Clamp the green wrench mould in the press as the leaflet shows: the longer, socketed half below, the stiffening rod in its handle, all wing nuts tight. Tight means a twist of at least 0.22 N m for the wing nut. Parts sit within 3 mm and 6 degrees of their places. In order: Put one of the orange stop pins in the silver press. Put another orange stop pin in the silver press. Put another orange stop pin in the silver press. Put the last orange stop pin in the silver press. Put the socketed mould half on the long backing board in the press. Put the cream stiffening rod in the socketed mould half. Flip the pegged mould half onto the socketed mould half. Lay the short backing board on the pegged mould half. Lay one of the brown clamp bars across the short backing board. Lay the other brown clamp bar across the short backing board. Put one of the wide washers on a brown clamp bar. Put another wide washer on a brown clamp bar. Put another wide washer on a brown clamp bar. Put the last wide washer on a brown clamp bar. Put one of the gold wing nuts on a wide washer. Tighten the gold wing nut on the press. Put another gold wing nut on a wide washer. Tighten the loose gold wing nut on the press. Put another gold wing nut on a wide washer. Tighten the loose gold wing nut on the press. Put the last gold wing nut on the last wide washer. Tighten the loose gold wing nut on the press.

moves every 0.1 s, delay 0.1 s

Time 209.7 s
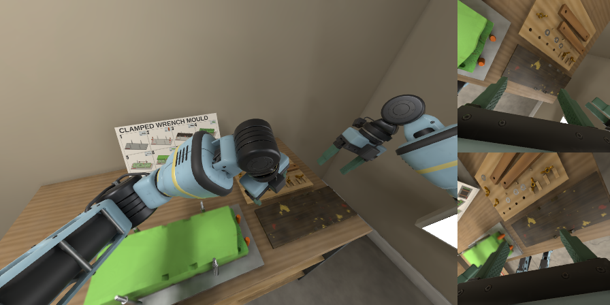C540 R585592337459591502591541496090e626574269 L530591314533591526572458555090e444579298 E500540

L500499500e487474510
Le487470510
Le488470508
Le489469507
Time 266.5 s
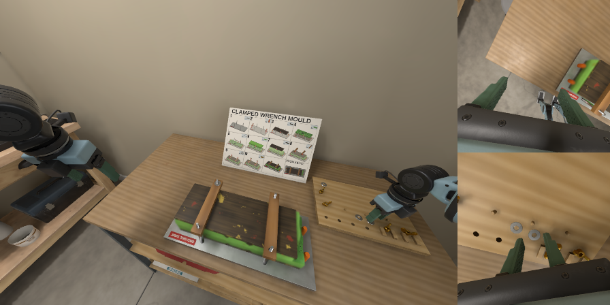C540 R633637317500600500596500526035e642560244 L411583318500598521600500499090e360551253 E500540

R500513499500486500500
R500512500500495500466
R500509499
hold
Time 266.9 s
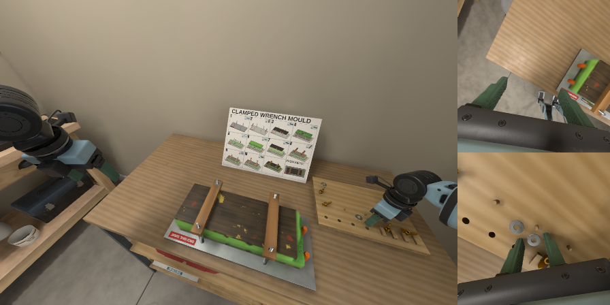C540 R633642317500600500588500548033e641561245 L411583318500598521600500499090e360551253 E500540

hold
hold
hold
R500497500
R499489500
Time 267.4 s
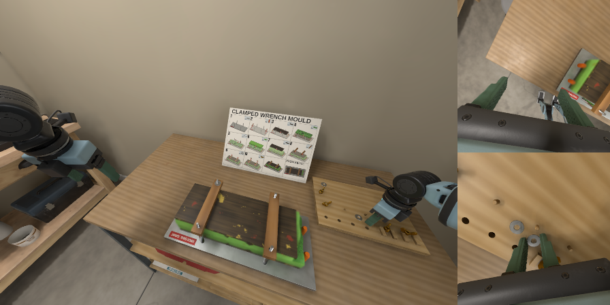C540 R633642317500600500588500548023e641561245 L411583318500598521600500499090e360551253 E500540

R493479499500502500500
R483475495500504500500
R467477490500507500500
R453481486500510500500
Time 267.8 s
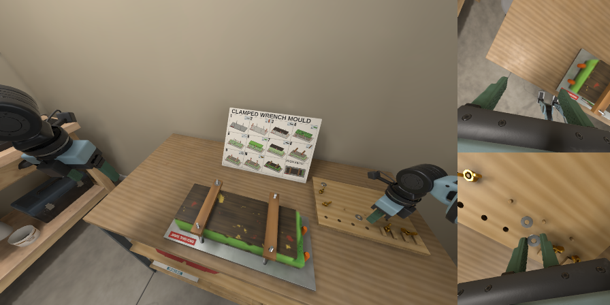C540 R627633316501600500590499544023e642559243 L411583318500598521600500499090e360551253 E500540

R446483483500512500500
R443481482500512501500
R443481482499512501500
R442481482499513501500e495500516
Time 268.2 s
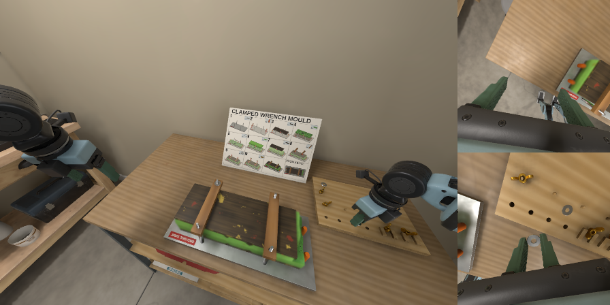C540 R604625308501600501596499528023e643558242 L411583318500598521600500499090e360551253 E500540

R442481483500513501500
R442481483500512500500
R442482482499512500500
R442481482499512500500
